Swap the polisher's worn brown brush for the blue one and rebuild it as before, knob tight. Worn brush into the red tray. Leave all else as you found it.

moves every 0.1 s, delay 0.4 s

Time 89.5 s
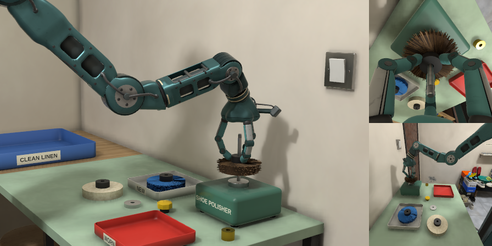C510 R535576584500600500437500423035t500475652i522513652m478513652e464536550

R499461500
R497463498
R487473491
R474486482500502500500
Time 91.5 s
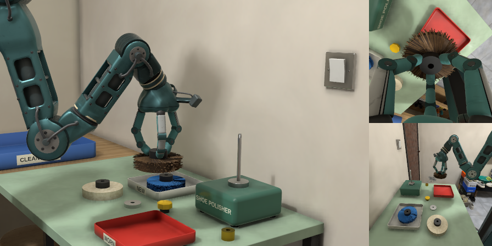C510 R481574544500600500427500432034t500475652i522513651m478513651e419561530

R498536499500495500500
R499524499500497499500
R500512500500498499500
hold
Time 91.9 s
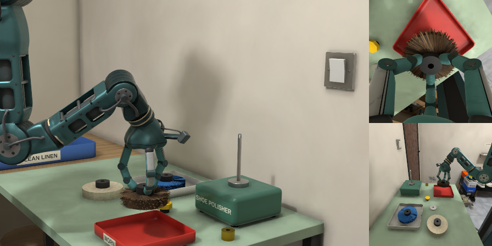C510 R477594541499600500434500425034t500475652i522513651m478513651e404562530

hold
hold
hold
R500504497
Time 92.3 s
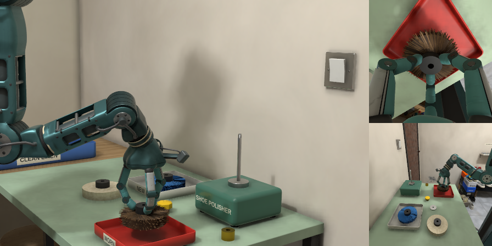C510 R477601541500600500437500423034t500475652i522513651m478513651e402562530

R499510495
R499516495
R499518497t500517493m522488488
R500516499
R500512500t500513495i483490492m517491492
R500506500t500504498i494497498m506497498
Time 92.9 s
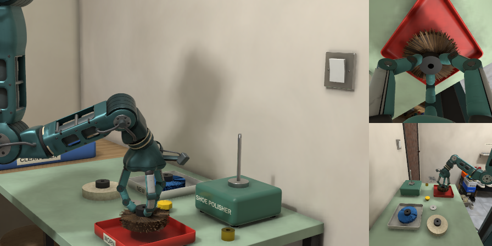C510 R476604540500600500437500423034t500475652i522513651m478513651e401562530

R500502500500499500500t500499500i501500500m499500500
Rt500499500
Rt500499500i501501500m499501500
Rt500498500i502501500m498501500
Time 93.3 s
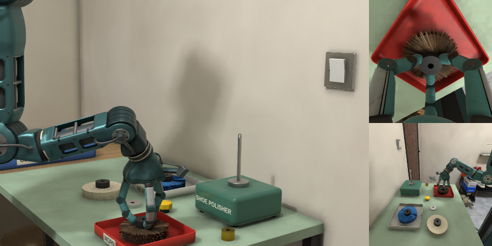C510 R477610539500600500437500423034t500475652i522513651m478513651e400561530

Rt500494500i505503500m495503500
Rt500489500i509505500m493504500
Rt500489500i507504500
Rt500494501i504502501m496502501
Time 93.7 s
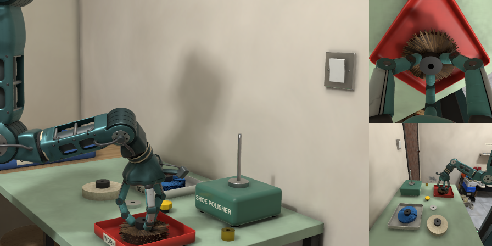C510 R476610539500600500437500422039t500473652i524514652m476514652e400562530

R500494501t500500501
R500486503m498501501
R502478510501499498500t500502500i498499500m502499500
R504474519502498495500i499500500m499500500
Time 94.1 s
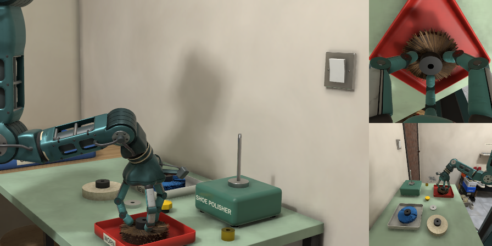C510 R476610539500600500437500422057t500462652i532518652m470518652e400562530

R505476528505496492500
R506484534507493488500
R507491540508492486500
R508494544508492485500
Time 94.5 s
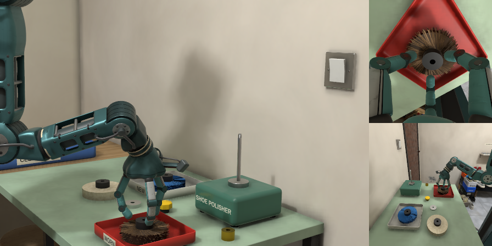C510 R477603542502600501438502422056t500463653i532518653m469518653e401562530

R508495546508492484500
R508497546509492484500
R507498546509492485500
R507498545509492485500
